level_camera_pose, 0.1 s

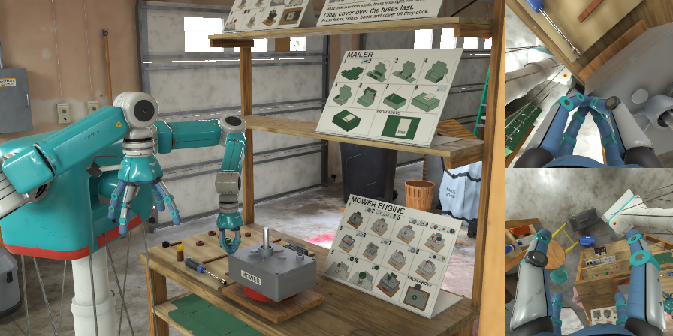R -222 307 981, 1 100 0, 32 -1 95, 126, tips 0 -73 123, 72 0 123, 0 72 123, -72 0 123. L -80 592 1536, 1 100 0, 70 0 72, 0, tips 0 5 122, 7 0 122, 0 -6 122, -7 0 123. Base. Camera 751, 0 21 98, 100 2 0
R445577495501600500532499595126t500500500i500500500m500500500r500500500 L480648634501600500570500572000t500500500i500500500m500500500r500500500 B500500500

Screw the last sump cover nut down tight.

L480650634500600500595501531000t500491495i484500490m500514491r517500490
